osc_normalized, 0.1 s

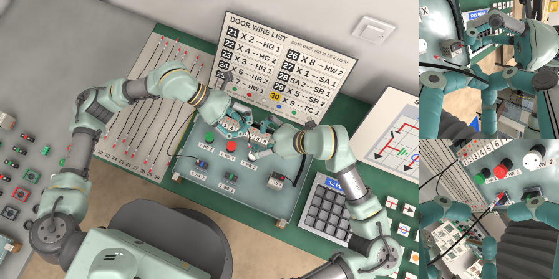R 490 -122 238, -1 59 -81, -86 -41 -29, 44, tips 0 -30 133, 26 15 132, -26 15 132. L 486 -69 313, 1 -85 -53, 43 -47 77, 0, tips 0 6 134, 6 -4 134, -5 -3 135. Base. Camera 191 -98 1196, 24 11 -96, 41 -91 0

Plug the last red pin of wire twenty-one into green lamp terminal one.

[-0.012, 0.032, -0.062, -0.037, 0.002, -0.001, 0.48, 0.000, 0.000, 0.000, 0.000, 0.000, 0.000, -0.007, 0.005, 0.000, 0.000, 0.000, 0.000, 0.000, 0.000, 0.000, 1.00, 0.000, 0.000, 0.000, 0.000, 0.000, 0.000, 0.000, 0.000, 0.000, 0.000, 0.000, 0.000]
